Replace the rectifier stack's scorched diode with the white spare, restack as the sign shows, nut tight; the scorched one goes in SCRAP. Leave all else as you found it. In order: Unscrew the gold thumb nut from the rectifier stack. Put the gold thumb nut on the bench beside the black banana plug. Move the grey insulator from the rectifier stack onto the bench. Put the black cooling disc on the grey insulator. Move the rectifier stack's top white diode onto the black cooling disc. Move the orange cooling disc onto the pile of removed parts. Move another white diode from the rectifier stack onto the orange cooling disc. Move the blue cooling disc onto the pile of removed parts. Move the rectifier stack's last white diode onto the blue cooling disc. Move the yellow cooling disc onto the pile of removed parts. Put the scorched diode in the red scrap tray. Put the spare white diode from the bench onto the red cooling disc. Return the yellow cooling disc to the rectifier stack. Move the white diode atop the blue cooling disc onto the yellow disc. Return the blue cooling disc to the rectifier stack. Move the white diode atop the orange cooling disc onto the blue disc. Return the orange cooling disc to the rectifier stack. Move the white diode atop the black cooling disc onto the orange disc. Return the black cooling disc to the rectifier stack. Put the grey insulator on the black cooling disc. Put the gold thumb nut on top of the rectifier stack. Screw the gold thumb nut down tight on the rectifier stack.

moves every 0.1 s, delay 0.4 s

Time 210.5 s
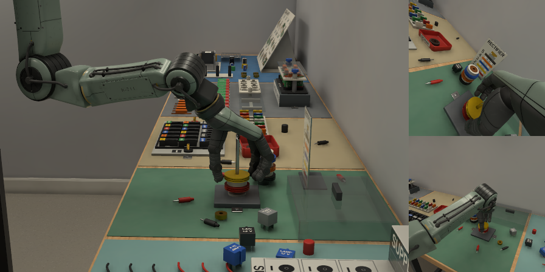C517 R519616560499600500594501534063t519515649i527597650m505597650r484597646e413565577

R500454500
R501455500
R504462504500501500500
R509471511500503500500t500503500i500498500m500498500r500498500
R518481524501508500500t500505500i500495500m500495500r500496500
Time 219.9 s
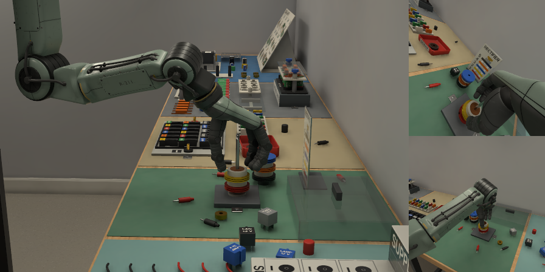C517 R519606560502600500594498534052t519521648i527592650m505592650r484593646e412565577

R508468510501503501500
R516478520500506501500
R524488531500510501500
R529498538500512501500
R528512537500512501500
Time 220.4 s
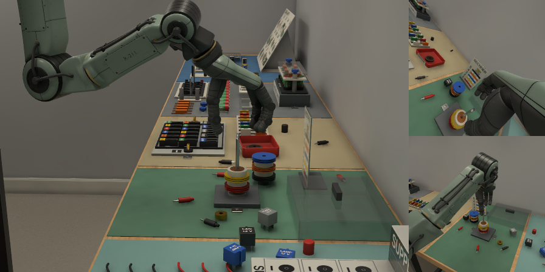C517 R520585562502600500595498532066t519513648i527599650m505599650r484600646e418565575

R525526532500511500500
R517539521501507499500
R509546512501504499500
R502541505
R500529501
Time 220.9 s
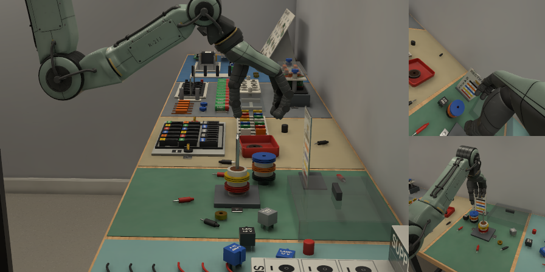C517 R532586579499600499599501514066t519513648i527599650m505599650r484600646e425564576

R499516499
hold
hold
R500500500
R500501500
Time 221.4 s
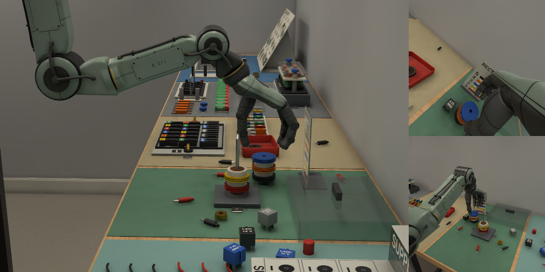C517 R536605584500600500600500508067t519513648i527599650m505599650r484600646e422564577

R500509500
R500517500t500502500i500498500m500499500r500498500
R500518500t500504500
R500514500t501510500i500495500m500498500
R500507500t500501500i500499500m500498500
hold
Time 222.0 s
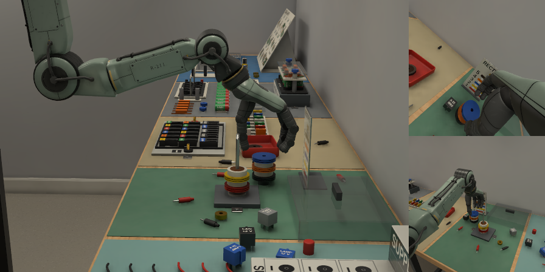C517 R536607584500600500600500508067t519513648i527599650m505599650r484600646e421564577

hold
Rt500503500i500496500m500497500r500496500
Rt500508500i500492500m500494500r500493500
Rt500510500i500490500m500491500r500490500
Rt500503500i500496500m500495500r500495500
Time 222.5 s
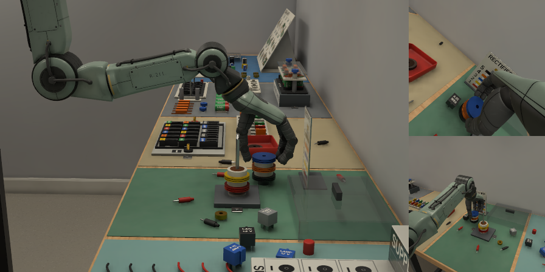C517 R536613584500600500600500508060t520517648i527596650m505597650r484598646e420564577

Rt500497500i500501500m500499500r500495500
Rt500506499i500497499r500497500
Rt501514498i500493499m500498499
Rt501520497i500489499m500495499
Rt501517497
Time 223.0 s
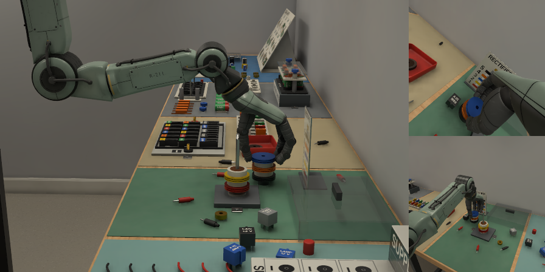C517 R536613584500600500600500508049t519522649i527590650m505591650r484589646e420564577

Rt501517497i500487498m500492499r500498500
hold
Rt501517497
hold
R500495500
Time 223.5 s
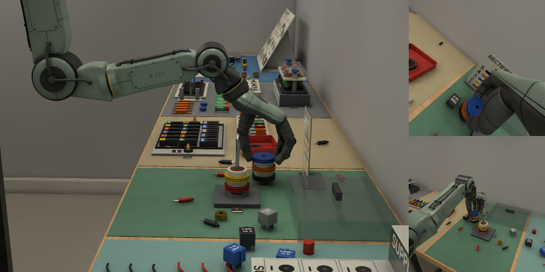C517 R536613584500600500600500508047t519524648i527589650m505591650r484586646e420564577

R500486500
R499472499
R498457498500499500500
R495450494500498500500
R491448488500496500500
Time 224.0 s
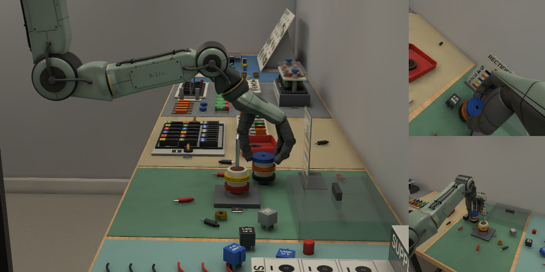C517 R536611584500600500600500508047t519524648i527589650m505590650r484584646e420564577

R485457479500493501500
R478470469500490501500
R472485462500488501500
R469499460500487501500
R474511467499489501500
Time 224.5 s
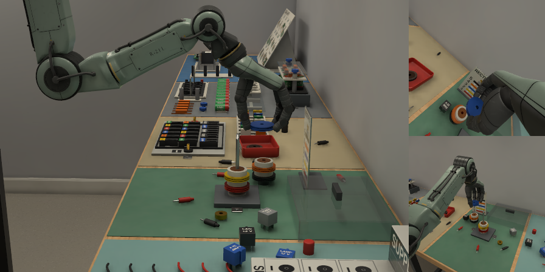C517 R533588580501600500599499513047t519524649i527589650m505590650r484584646e424564576

R485518480499494501500
R494516492500497501500
R498508498
hold
hold
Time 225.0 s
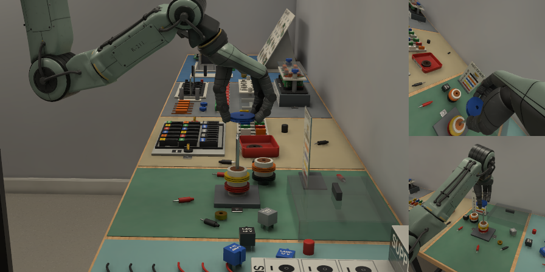C517 R519585561501600500595499532047t519524649i527589650m505590650r484584646e419565575

hold
R502504500498500503500
R503508501498500506500
R503509502
R502508501499500501500
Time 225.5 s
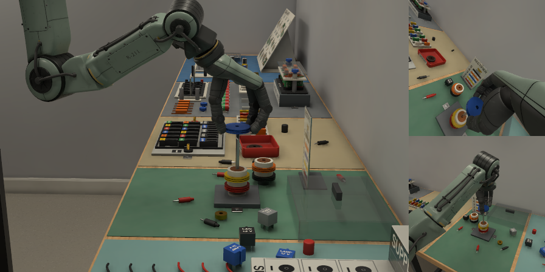C517 R518588560500600500594500534047t519524649i527589650m505590650r484584646e418565575

R500508500
R499506500t502519497m501494498
R500504500
hold
hold
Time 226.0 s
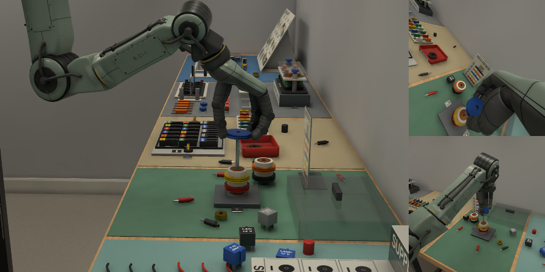C517 R519592560494600497594506534047t519523649i527588650m505590650r484584646e420564574

hold
R499506500501500497500
R498513500502500495500
R498517500502500496500
R499519499
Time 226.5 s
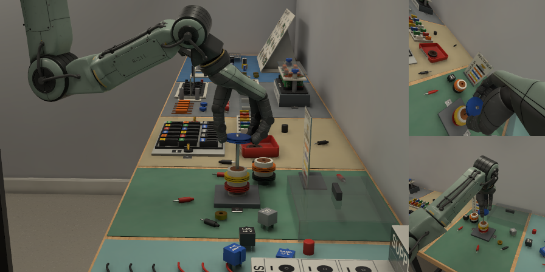C517 R519594560495600497594506534047t520523649i528588650m506590650r484584646e420564575

R499524500500500499500
R500526500
R500520500
R500512500t501514498i499491499m500495499
R500506500t500505500i500497500m500498500
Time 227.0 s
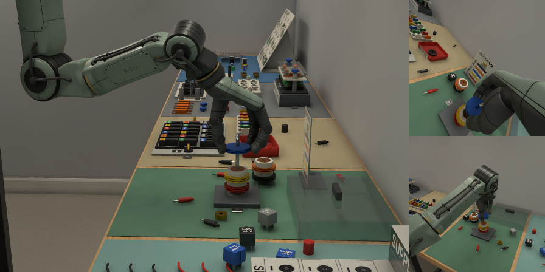C517 R519602560500600500594500534047t520523649i528588650m506590650r484584646e414565577

Rt500499500i500501500m500501500
Rr500501500
Ri500501500m500501500r500502500
Rt500499500i500501500m500501500
Rt500497500i500503500m500503500r500504500
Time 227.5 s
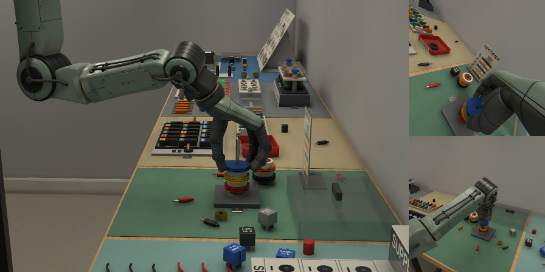C517 R519610560500600500594500534048t520522649i527589650m506590650r484584646e413565577

Rt500493500i500507500m500507500r500508500
Rr500511500
Rt500496500i500504500m500503500
Rt500499500
Rm500499500
Rt500501500
